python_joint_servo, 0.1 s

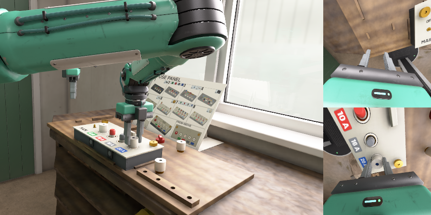R joints 107 43 -117 115 -85 71 165, 516 -189 869, 0 0 -100, 99 -11 0, 32. L joints 103 55 -102 114 -83 86 -152, 526 262 937, -1 0 -100, -50 -87 0, 40. Torso joints 557. Base. Camera 40 -778 1145, 69 69 -21, 71 -70 8
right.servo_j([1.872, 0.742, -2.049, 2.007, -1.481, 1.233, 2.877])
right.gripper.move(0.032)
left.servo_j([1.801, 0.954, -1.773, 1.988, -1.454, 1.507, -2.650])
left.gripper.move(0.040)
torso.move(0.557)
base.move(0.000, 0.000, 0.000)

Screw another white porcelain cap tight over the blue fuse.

right.servo_j([1.868, 0.742, -2.046, 2.006, -1.482, 1.235, 2.808])
right.gripper.move(0.047)
